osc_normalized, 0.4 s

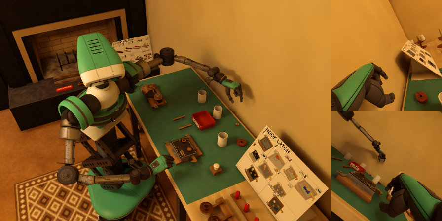R 509 -8 77, 25 68 -69, 23 65 73, 20, tips 15 22 124, 15 71 125, 6 43 74, -10 40 66, -21 40 59. L 627 498 232, 53 -16 -84, -85 -6 -52, 26, tips 15 -18 124, 15 -76 125, 6 -44 74, -10 -40 66, -21 -39 59. Base. Camera 1132 -800 1389, -46 57 -68, 79 61 -3

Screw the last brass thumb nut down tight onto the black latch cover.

[0.000, 0.000, 0.000, 0.000, 0.000, 0.000, 0.59, 0.000, 0.000, 0.000, 0.000, 0.000, 0.000, 0.000, 0.000, 0.000, 0.000, 0.000, 0.000, 0.000, 0.000, 0.000, 0.087, 0.128, -0.470, -0.085, 0.532, 0.561, 0.45, 0.000, 0.000, 0.000, 0.000, 0.000, 0.000, 0.000, 0.000, 0.000, 0.000, 0.000, 0.000, 0.000, 0.000, 0.000, 0.000, 0.000, 0.000]
